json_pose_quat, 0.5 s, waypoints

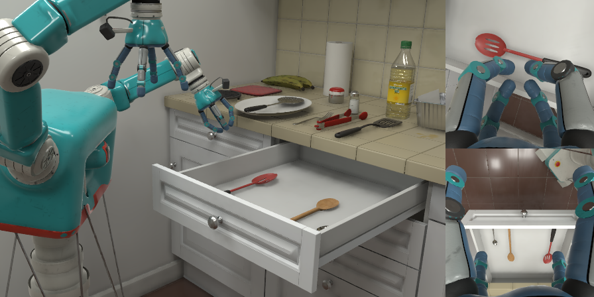R 340 -318 1166, 0 0 -100, 0 100 0, 126, tips 0 -73 123, 72 0 123, 0 72 123, -72 0 123. L 480 136 966, 55 -7 -83, 17 -97 19, 19, tips 0 17 123, 17 0 123, 0 -16 123, -16 0 123. Camera 523 -1318 1347, -3 95 -30, 100 4 2
{"right": {"position": [0.340, -0.318, 1.166], "rotation": [0.001, 0.001, -1.000, 0.000], "gripper": 0.126, "thumb": [0.000, -0.073, 0.123], "index": [0.072, 0.000, 0.123], "middle": [0.000, 0.072, 0.123], "ring": [-0.072, 0.000, 0.123]}, "left": {"position": [0.480, 0.136, 0.966], "rotation": [0.066, 0.951, 0.108, 0.282], "gripper": 0.019, "thumb": [0.000, 0.017, 0.123], "index": [0.017, 0.000, 0.123], "middle": [0.000, -0.016, 0.123], "ring": [-0.016, 0.000, 0.123]}}

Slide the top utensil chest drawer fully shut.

{"right": {"rotation": [0.000, 0.001, -1.000, 0.000]}, "left": {"position": [0.422, -0.056, 0.933], "rotation": [0.098, 0.905, 0.132, 0.392], "thumb": [0.000, 0.016, 0.123], "ring": [-0.017, 0.000, 0.123]}}
